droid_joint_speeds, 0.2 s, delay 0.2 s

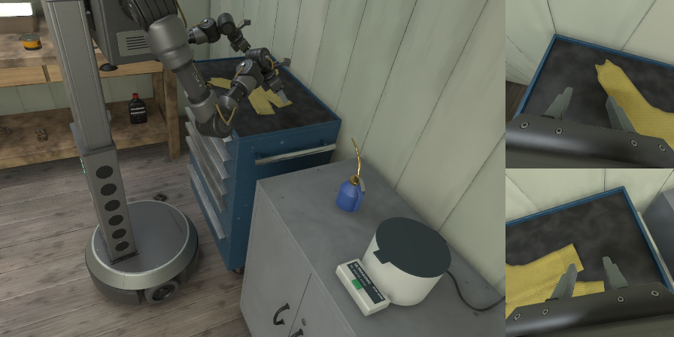R joints 19 15 -25 109 -4 -90 41, 583 -223 663, 58 -11 -81, -19 -98 0, 49. L joints 25 2 -16 91 -6 -75 16, 674 162 665, 65 -6 -76, -12 -99 -2, 63. Torso joints 933. Base. Camera -245 -1199 1343, 46 61 -64, 84 -53 9

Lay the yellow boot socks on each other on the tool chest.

[0.15, -0.02, -0.17, -0.21, 0.04, 0.05, 0.11, 0.58, 0.35, -0.21, 0.51, -0.67, -0.69, 0.15, -0.40, 0.43, 0.000, 0.000, 0.000, 0.00]
